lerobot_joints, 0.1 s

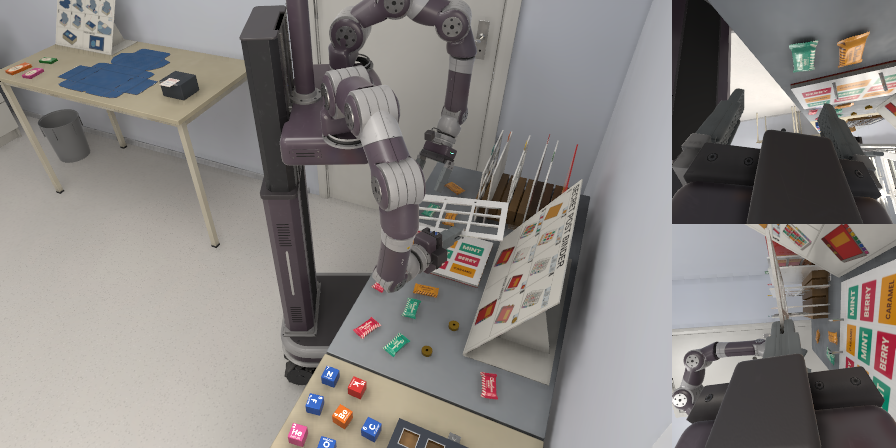R joints 70 79 29 84 -111 -83 71, 320 -303 156, 74 67 -5, 6 -14 -99, 3. L joints -12 54 44 83 68 40 -20, 286 5 85, -37 -52 -77, 63 -75 21, 94. Torso joints 828. Base. Camera 100 -1232 1016, -6 75 -66, 100 4 -5
{"right_j1.pos": 70.4, "right_j2.pos": 78.8, "right_j3.pos": 28.7, "right_j4.pos": 83.8, "right_j5.pos": -111.4, "right_j6.pos": -82.9, "right_j7.pos": 71.4, "right_grip.pos": 3, "left_j1.pos": -12.2, "left_j2.pos": 54.1, "left_j3.pos": 43.7, "left_j4.pos": 82.6, "left_j5.pos": 67.6, "left_j6.pos": 39.5, "left_j7.pos": -19.9, "left_grip.pos": 100, "t1.pos": 827.8, "forward.pos": 0.0, "left.pos": 0.0, "turn_left.pos": 0.0}

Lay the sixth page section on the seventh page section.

{"right_j1.pos": 76.3, "right_j2.pos": 88.9, "right_j3.pos": 28.2, "right_j4.pos": 76.9, "right_j5.pos": -112.6, "right_j6.pos": -81.5, "right_j7.pos": 73.7, "right_grip.pos": 0, "left_j1.pos": -12.2, "left_j2.pos": 54.2, "left_j3.pos": 43.6, "left_j4.pos": 82.6, "left_j5.pos": 67.4, "left_j6.pos": 39.6, "left_j7.pos": -19.8, "left_grip.pos": 100, "t1.pos": 827.9, "forward.pos": 0.0, "left.pos": 0.0, "turn_left.pos": 0.0}
